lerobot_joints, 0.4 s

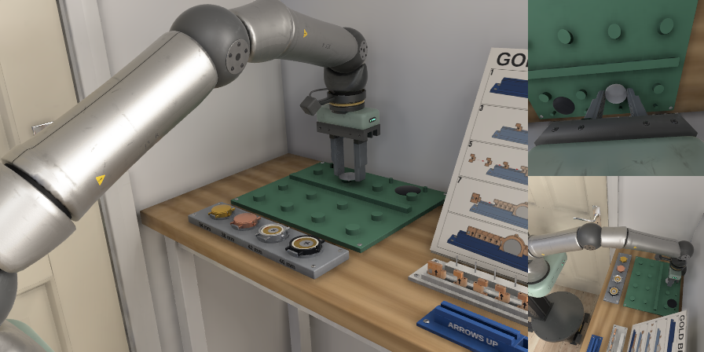R joints -2 60 16 48 -14 74 15, 732 105 21, 0 0 -100, 0 100 0, 40. Torso joints 487. Camera -36 -548 404, 61 71 -35, 73 -67 -9
{"j1.pos": -2.5, "j2.pos": 59.6, "j3.pos": 15.7, "j4.pos": 48.0, "j5.pos": -14.1, "j6.pos": 73.9, "j7.pos": 14.6, "grip.pos": 36, "t1.pos": 486.6}

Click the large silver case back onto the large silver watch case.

{"j1.pos": 0.1, "j2.pos": 48.7, "j3.pos": 16.1, "j4.pos": 64.4, "j5.pos": -13.1, "j6.pos": 68.6, "j7.pos": 15.6, "grip.pos": 33, "t1.pos": 486.7}
